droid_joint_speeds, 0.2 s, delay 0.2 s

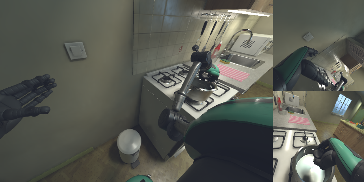R joints 40 13 49 105 126 89 -130, 312 -697 181, 20 -35 -91, -54 -82 19, 29, tips 16 29 124, 21 74 126, 4 73 125, -12 67 122, -28 69 109. L joints -1 39 -1 144 -99 29 -118, 369 50 320, -3 -99 11, -99 2 -11, 96, tips 15 12 123, 21 -106 124, 4 -106 125, -13 -107 122, -28 -104 102. Torso joints 298. Camera 106 -46 476, 64 -42 -64, -52 -85 4

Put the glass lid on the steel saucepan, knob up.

[0.00, 0.00, 0.00, -0.02, 0.00, -0.01, 0.01, 0.85, 0.000, 0.000, 0.000, 0.000, 0.000, 0.000, 0.000, 0.000, 0.000, 0.000, 0.000, 0.000, 0.000, 0.000, 0.000, 0.02, 0.00, -0.02, 0.00, -0.03, 0.00, 0.02, 0.00, 0.000, 0.000, 0.000, 0.000, 0.000, 0.000, 0.000, 0.000, 0.000, 0.000, 0.000, 0.000, 0.000, 0.000, 0.000, 0.000]
